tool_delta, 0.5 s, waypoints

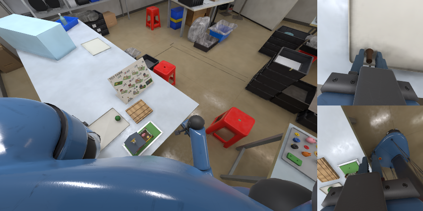R 183 712 232, -1 99 12, 55 11 -83, 12. L -607 892 293, 0 100 0, 74 0 -68, 32. Base. Camera 921, 0 85 53, 100 0 0

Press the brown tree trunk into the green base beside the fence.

R499500499 L500499496500500500468 B500500500
